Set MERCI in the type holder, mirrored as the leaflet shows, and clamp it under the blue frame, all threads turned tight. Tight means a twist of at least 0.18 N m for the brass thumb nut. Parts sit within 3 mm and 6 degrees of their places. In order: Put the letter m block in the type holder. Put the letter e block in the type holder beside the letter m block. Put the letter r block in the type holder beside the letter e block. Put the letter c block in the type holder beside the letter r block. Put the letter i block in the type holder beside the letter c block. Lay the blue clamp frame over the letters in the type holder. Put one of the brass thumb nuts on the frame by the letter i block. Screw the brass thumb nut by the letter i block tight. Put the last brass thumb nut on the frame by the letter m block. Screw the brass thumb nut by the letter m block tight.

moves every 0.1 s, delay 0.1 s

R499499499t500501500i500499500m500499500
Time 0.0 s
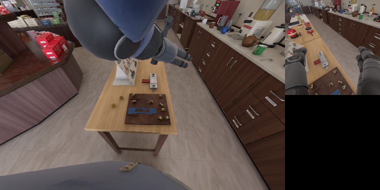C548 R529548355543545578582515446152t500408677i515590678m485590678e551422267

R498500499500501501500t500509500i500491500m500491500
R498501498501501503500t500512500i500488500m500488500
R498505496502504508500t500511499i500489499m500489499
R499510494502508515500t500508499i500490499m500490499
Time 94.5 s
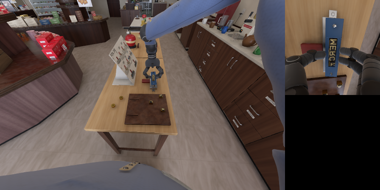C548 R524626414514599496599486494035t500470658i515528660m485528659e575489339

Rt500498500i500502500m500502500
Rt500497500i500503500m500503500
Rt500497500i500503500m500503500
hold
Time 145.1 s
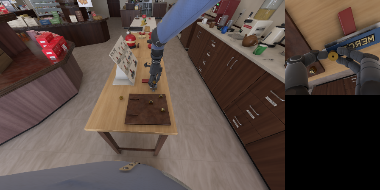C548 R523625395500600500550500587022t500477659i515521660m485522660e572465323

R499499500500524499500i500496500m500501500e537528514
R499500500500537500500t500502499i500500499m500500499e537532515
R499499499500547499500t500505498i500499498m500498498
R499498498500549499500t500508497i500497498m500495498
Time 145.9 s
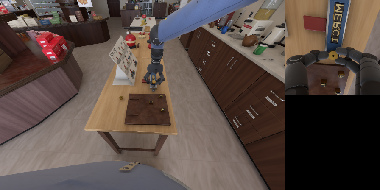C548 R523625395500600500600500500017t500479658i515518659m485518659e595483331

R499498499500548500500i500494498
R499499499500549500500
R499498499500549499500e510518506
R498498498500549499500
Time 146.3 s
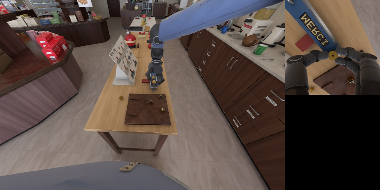C548 R523625395500600500573500432017t500478658i515518659m485517659e601491333

R498499498500549499500
R498499498500547499500e507516505
R498498498501544499500e502508503
R498498498501542499500e502506502
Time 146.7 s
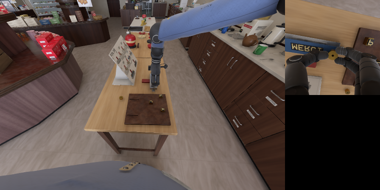C548 R523625395500600500498500400017t500478658i515517660m485517659e605498335

R498499498500544500500
R497499498500547500500e506516505
R497498498500548499500
R497498498500548499500
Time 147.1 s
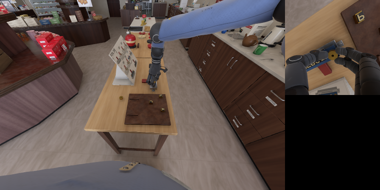C548 R523625395500600500434500425017t500478658i515517660m485516659e607502336

R497498498500548500500e505517504
R497498498500548500500
R497498498500547499500
R496498499500546499500e502514504
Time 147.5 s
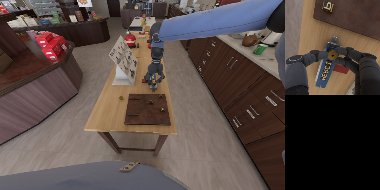C548 R523625394500600500401500489017t500477658i515517660m485516659e610509338

R496498499501546499500e503513503
R496498499501547500500e503514503
R496498499500547500500e503514503
R496498499500546499500e501514504
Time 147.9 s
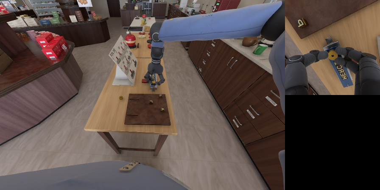C548 R523625394500600500418500558017t500478658i515517660m485516659e612515339

R496498499500546499500t500508496m500498499e502513503
R496498500500545500500e498498500
R496498500500544500500e497492499
R496498500501532499500
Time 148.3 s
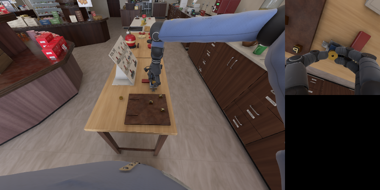C548 R523625394500600500475500597017t500478658i515517659m485517659e613518339

R497498500
R497498500500502500500
hold
R499499499500500500500
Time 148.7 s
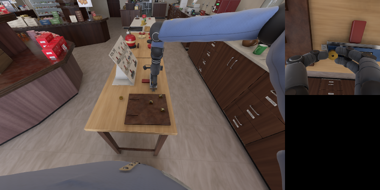C548 R523625394500600500504500600017t500478658i515517660m485517659e613518339

hold
hold
hold
hold
R497498500500498500500t500504498i500496498m500498499e495496501
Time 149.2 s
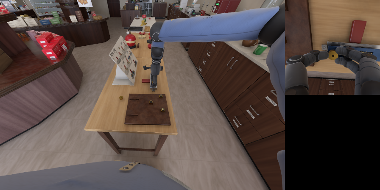C548 R524625394500600500505500600016t500478658i515517660m485517659e613518339

R496498501500496500500t500501500i500499500m500499500e494491500
R496498500500493500500t500499500i500501500m500501500
R496498500500490500500t500498499i500503500m500503500
R497498500500483500500t500497500i500504500m500504500
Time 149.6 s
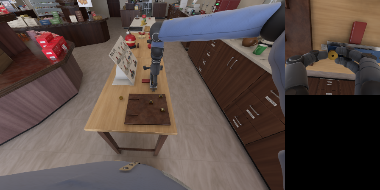C548 R523625394500600500500500600018t500477659i515517660m485517659e612515339

R498499500500475500500t500497500i500504500m500504500
R499499499500465500500t500497500i500503500e495490499
R499499499500456500500t500498499
R498498499500453500500
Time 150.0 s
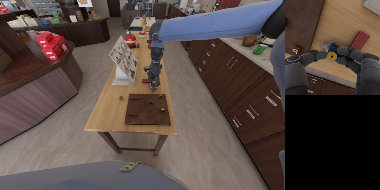C548 R523625395500600500461500592027t500473659i515522660m485522659e611512338

R499499499500452500500t500501500i500502500e494486497
R499499499500451500500m500501500
R499499499500452500500
R500499500500451500500t500502500e493486497
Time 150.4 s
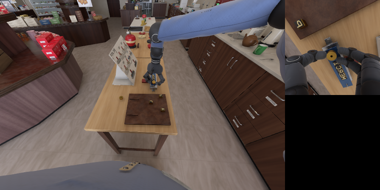C548 R523625394500600500409500542028t500473658i515524660m485523659e608505337

R499499500500452500500
R499498499500452500500e491484497
R499499499500452500500
R499498500500452501500e492485496
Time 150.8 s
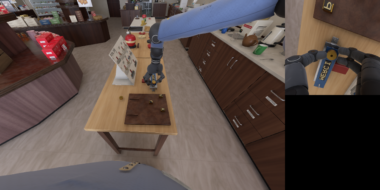C548 R523625394501600500405501469028t500474658i515524660m485524659e605498335

R499499499499452500500
R499498499500451500500
R498499499500452500500e489485496
R499498499500452500500
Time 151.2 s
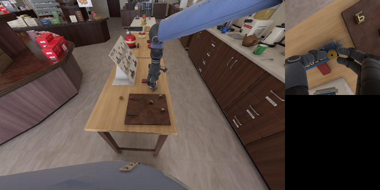C548 R523625395500600500452500412028t500474658i515524660m485524659e600491334

R499498499500452500500e487485496
R499499499500451501500
R499499499500450501500e485485495
R500499500500450500500
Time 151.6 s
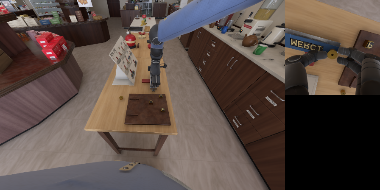C548 R523625394500600500525500403027t500474658i515524660m485524659e595483331

R500498499500449500500
R499499499500449501500m500501500e483485495
R499499500500450501500m500501501
R499499499500449500500
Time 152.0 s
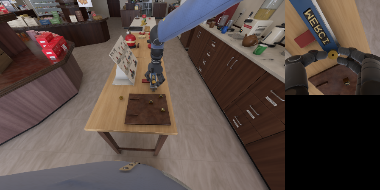C548 R523625395500600500586500449027t500474658i515524660m485524659e587475328

R500498499500450500500e479486494
R499498499500450501500
R499498500500450501500
R500499499500449500500e475489495
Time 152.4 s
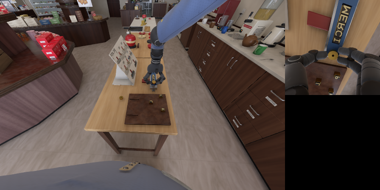C548 R523625395501600500599499515028t500474658i515524660m485525660e577468325

R500499499500449500500
R499499499500455500500
R499499500500476500500
hold
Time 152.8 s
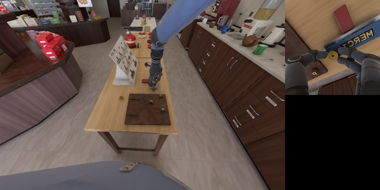C548 R523625395501600500553499585028t500474658i515524660m485525660e567462322

hold
hold
hold
Rt500501500i500498500m500498500
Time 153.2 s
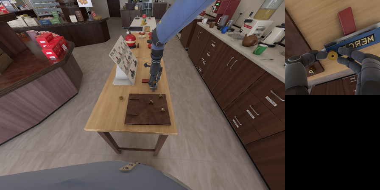C548 R523625395500600500549500587028t500474658i515524660m485525660e566462322

R499498499500501500500t500505500i500495500m500495500e508505504
R499498499500503500500m500495500
R499498499500505500500i500495500m500495500
R498498499500513500500t500498500i500495500m500495500
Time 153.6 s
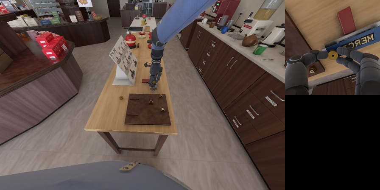C548 R523625395500600500551500586021t500477659i515520660m485520660e568463322

R498499499500525500500i500495500m500499500
R499499499500537499500t500502499i500499499m500498499
R499499499500547499500t500506497i500498497m500496497
R499499498500551499500t500508497i500496497m500494497e522517509
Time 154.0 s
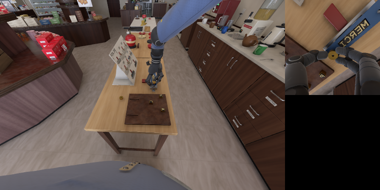C548 R523624395500600500584500555019t500477659i515518660m485519661e574465324

R499499498500551500500m500494497
R499499498501551499500t500507497i500494498m500494497
R499498498501552499500e519518509
R498499498500551499500m500494498
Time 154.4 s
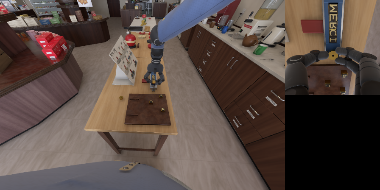C548 R523624395500600500598500478017t500479658i515517660m485518660e584472327

R498499498500549500500e516518508
R498498497500549500500
R498498497500549499500
R497499497500548499500
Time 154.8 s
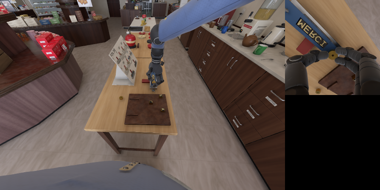C548 R523625395500600500555500417016t500478658i515516660m485517660e593480330

R497499497501548499500e512518507
R497499498500548499500
R496498498500549499500
R496498498500549499500e509518506
